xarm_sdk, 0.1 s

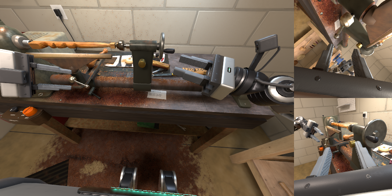R 374 -72 1081, 38 92 6, 92 -38 13, 50. L 350 279 1030, 43 -78 -46, 58 -15 80, 40. Camera 118 5 1226, 66 5 -75, 7 -100 0
right.set_servo_cartesian([373.8, -72.0, 1080.9, 63.4, -82.0, -175.9])
right.set_gripper_position(386)
left.set_servo_cartesian([349.7, 278.6, 1030.0, 119.8, 23.1, 41.4])
left.set_gripper_position(310)

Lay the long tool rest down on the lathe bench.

right.set_servo_cartesian([375.1, -58.1, 1042.5, 59.9, -78.0, -179.9])
left.set_servo_cartesian([355.1, 281.5, 1048.5, 128.6, 27.6, 47.7])
